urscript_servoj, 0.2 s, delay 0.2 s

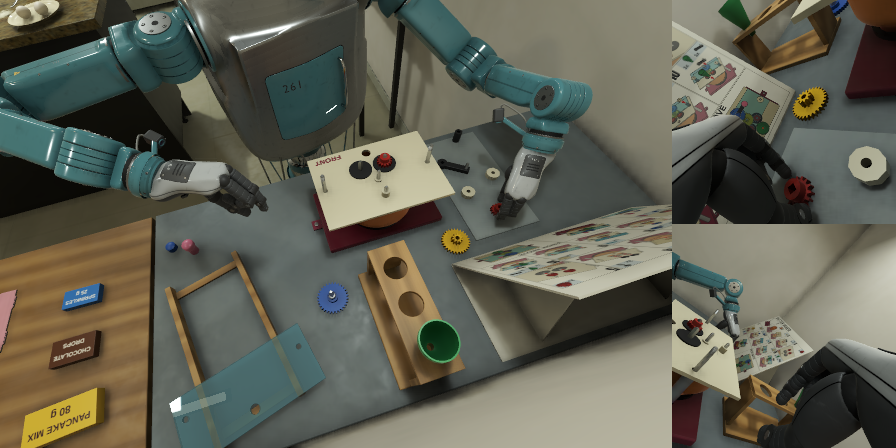R joints 89 97 -76 132 122 -29 -31, 425 -252 201, 32 38 -87, 56 66 50, 15, tips 15 26 124, 15 68 125, 7 44 74. L joints 55 29 -26 82 60 -81 -28, 598 211 25, 0 0 -100, -63 77 0, 19, tips 15 -24 124, 15 -71 125, 6 -44 74. Torso joints 261. Base. Camera 741 -244 603, -46 20 -87, 52 85 -8
servoj([1.5586, 1.6891, -1.3320, 2.3056, 2.1245, -0.4988, -0.5405]) # right
rq_move(216) # right
set_thumb([0.015, 0.026, 0.124]) # right
set_index([0.015, 0.068, 0.125]) # right
set_middle([0.007, 0.044, 0.074]) # right
servoj([0.9613, 0.5004, -0.4601, 1.4299, 1.0531, -1.4164, -0.4888]) # left
rq_move(206) # left
set_thumb([0.015, -0.024, 0.124]) # left
set_index([0.015, -0.071, 0.125]) # left
set_middle([0.006, -0.044, 0.074]) # left
set_torso([0.261])
set_base([0.000, 0.000, 0.0000])

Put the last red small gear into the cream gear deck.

set_index([0.015, 0.067, 0.125]) # right
rq_move(233) # left
set_thumb([0.015, -0.030, 0.124]) # left
set_index([0.015, -0.061, 0.126]) # left
